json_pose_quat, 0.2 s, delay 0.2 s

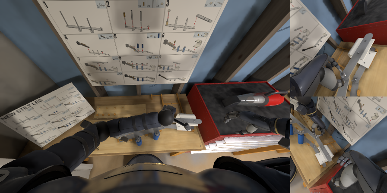R 274 -452 290, -1 9 -100, 91 42 3, 48, tips 15 15 124, 21 78 125, 3 78 125, -13 79 122, -28 81 109. L 385 -173 179, 2 -2 -100, -85 53 -3, 21, tips 15 -22 124, 15 -71 125, 6 -45 63, -10 -43 56, -22 -42 51. Base. Camera 124 -4 776, 59 -3 -80, -4 -100 0
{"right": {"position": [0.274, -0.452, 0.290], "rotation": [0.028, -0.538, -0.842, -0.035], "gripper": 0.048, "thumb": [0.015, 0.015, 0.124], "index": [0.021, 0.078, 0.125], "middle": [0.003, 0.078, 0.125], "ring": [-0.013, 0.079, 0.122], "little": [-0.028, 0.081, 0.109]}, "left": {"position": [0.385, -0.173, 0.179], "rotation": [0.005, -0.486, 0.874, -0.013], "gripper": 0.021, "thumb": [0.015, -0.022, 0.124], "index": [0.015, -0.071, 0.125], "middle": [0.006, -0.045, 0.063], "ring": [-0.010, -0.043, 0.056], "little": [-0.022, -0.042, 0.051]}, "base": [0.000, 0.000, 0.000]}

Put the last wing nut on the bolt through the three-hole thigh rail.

{"right": {"index": [0.021, 0.079, 0.125], "little": [-0.027, 0.081, 0.110]}, "left": {"position": [0.386, -0.173, 0.171], "gripper": 0.006, "thumb": [0.015, -0.033, 0.122], "index": [0.017, -0.060, 0.123], "little": [-0.021, -0.041, 0.051]}}
